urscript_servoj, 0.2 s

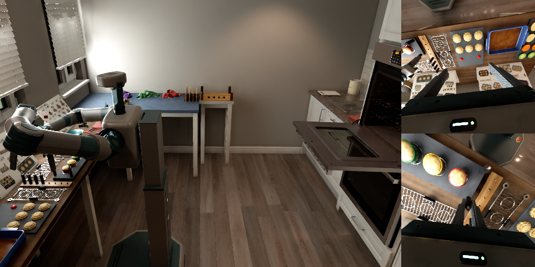R joints 77 27 -82 110 80 -96 65, 541 -81 87, 0 0 -100, -29 96 0, 17. L joints 146 55 -120 132 -74 77 -110, 479 272 356, 33 -1 -94, 1 100 -1, 126. Torso joints 747. Base. Camera -367 1487 1057, -1 -91 -42, -100 1 1
servoj([1.3520, 0.4794, -1.4378, 1.9282, 1.3959, -1.6687, 1.1308]) # right
rq_move(222) # right
servoj([2.5465, 0.9579, -2.0968, 2.3112, -1.2940, 1.3441, -1.9193]) # left
rq_move(3) # left
set_torso([0.747])
set_base([0.000, 0.000, 0.0000])

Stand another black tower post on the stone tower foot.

servoj([1.3432, 0.4804, -1.4425, 1.9266, 1.3848, -1.6621, 1.1281]) # right
rq_move(255) # right
set_base([0.000, 0.000, 0.0005])
